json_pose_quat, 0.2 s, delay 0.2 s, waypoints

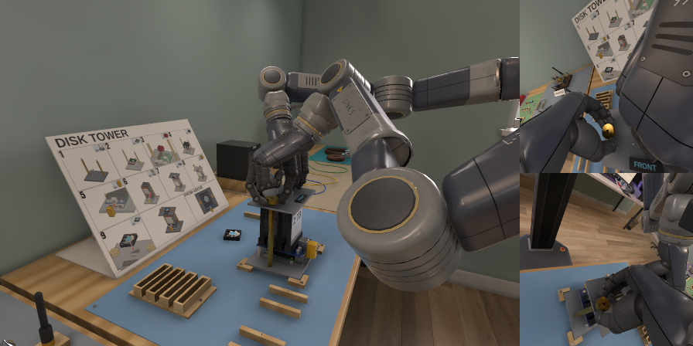R 545 -61 162, -1 0 -100, -68 73 1, 20, tips 15 29 125, 24 64 126, 6 63 126, -10 40 66, -21 39 60. L 544 53 160, 0 0 -100, -87 -49 0, 20, tips 15 -28 124, 24 -63 125, 6 -64 125, -10 -40 66, -21 -39 59. Base. Camera 339 552 362, 41 -87 -27, -90 -43 2
{"right": {"position": [0.545, -0.061, 0.162], "rotation": [0.004, 0.366, -0.930, -0.003], "gripper": 0.020, "thumb": [0.015, 0.029, 0.125], "index": [0.024, 0.064, 0.126], "middle": [0.006, 0.063, 0.126], "ring": [-0.010, 0.040, 0.066], "little": [-0.021, 0.039, 0.060]}, "left": {"position": [0.544, 0.053, 0.160], "rotation": [0.002, 0.863, -0.506, 0.000], "gripper": 0.020, "thumb": [0.015, -0.028, 0.124], "index": [0.024, -0.063, 0.125], "middle": [0.006, -0.064, 0.125], "ring": [-0.010, -0.040, 0.066], "little": [-0.021, -0.039, 0.059]}, "base": [0.000, 0.000, 0.000]}

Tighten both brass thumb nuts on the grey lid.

{"right": {"position": [0.544, -0.062, 0.160], "rotation": [0.003, 0.373, -0.928, -0.001], "gripper": 0.005, "thumb": [0.015, 0.032, 0.124], "index": [0.024, 0.062, 0.126], "middle": [0.006, 0.060, 0.126]}, "left": {"position": [0.543, 0.054, 0.160], "rotation": [0.001, 0.867, -0.499, -0.003], "gripper": 0.018, "thumb": [0.015, -0.029, 0.124], "index": [0.024, -0.059, 0.125], "middle": [0.007, -0.064, 0.125]}}
